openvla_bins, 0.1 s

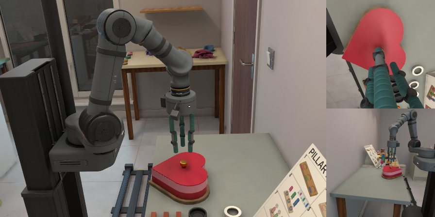R 70 134 1090, 7 92 38, 88 -23 41, 42. Base. Camera 696, -6 -92 -38

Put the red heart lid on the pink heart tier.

127 115 123 128 128 128 157 128 128 128
